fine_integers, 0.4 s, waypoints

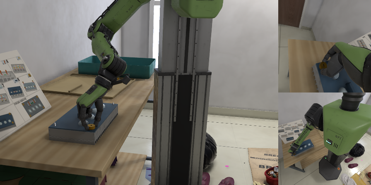R 314 -441 68, 0 0 -100, 46 -89 0, 11, tips 11 28 124, 18 64 125, 6 45 69, -10 42 62. Base. Camera 1254 -411 461, -95 14 -28, 14 99 2
31388,-44088,6787,-30485,-7457,-69,1089,1102,2849,12426,1805,6400,12532,635,4477,6913,-1000,4207,6175,0,0,0

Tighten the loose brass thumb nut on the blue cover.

31405,-44059,6788,-30495,-7448,-69,1768,1463,2367,12422,1537,6941,12506,635,4473,6829,-999,4206,6185,1,0,5
